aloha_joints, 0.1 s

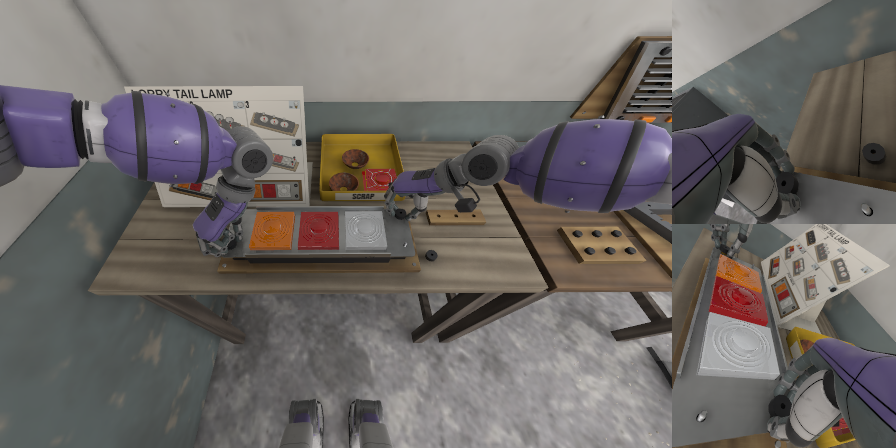R joints 99 55 -111 101 -87 30 164, 469 -158 60, 0 0 -100, 54 84 0, 22, tips 15 28 124, 24 65 125, 6 64 126, -11 43 56. L joints 106 35 -121 96 96 -97 -169, 388 237 59, -1 0 -100, 67 -74 0, 22, tips 14 -27 125, 23 -64 125, 6 -65 125, -11 -43 56. Torso joints 509. Base. Head 0 54. Camera 111 0 514, 58 0 -81, 0 -100 0
[1.855, 0.619, -2.106, 1.673, 1.679, -1.689, -2.954, 0.23, 0.014, -0.027, 0.125, 0.023, -0.064, 0.125, 0.006, -0.065, 0.125, -0.011, -0.043, 0.056, 1.736, 0.956, -1.935, 1.765, -1.524, 0.521, 2.854, 0.23, 0.015, 0.028, 0.124, 0.024, 0.065, 0.125, 0.006, 0.064, 0.126, -0.011, 0.043, 0.056, 0.509, 0.000, 0.000, 0.000, -0.001, 0.948]

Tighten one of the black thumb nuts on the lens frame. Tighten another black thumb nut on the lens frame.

[1.837, 0.630, -2.080, 1.626, 1.738, -1.693, -2.882, 0.26, 0.014, -0.026, 0.125, 0.023, -0.067, 0.125, 0.006, -0.067, 0.125, -0.010, -0.042, 0.056, 1.694, 0.942, -1.870, 1.699, -1.334, 0.596, 2.551, 0.26, 0.015, 0.027, 0.124, 0.024, 0.067, 0.125, 0.006, 0.066, 0.126, -0.011, 0.043, 0.056, 0.509, 0.000, 0.000, 0.000, -0.001, 0.946]
